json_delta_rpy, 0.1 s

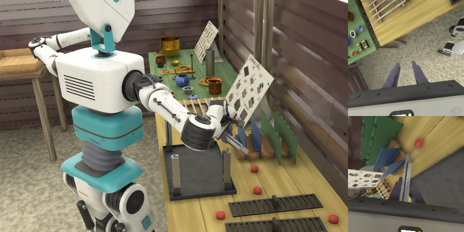R 365 -363 140, 58 21 -79, -81 15 -56, 26. L 405 340 275, 25 0 -97, -84 -49 -21, 42. Base. Camera -849 -1127 920, 68 59 -43, 63 -77 -6

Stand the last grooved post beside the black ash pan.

{"right": {"position": {"x": 2.7, "y": 23.5, "z": 4.9}, "rotation": {"roll": 6.5, "pitch": 0.9, "yaw": -2.7}, "grip": 0.01}}
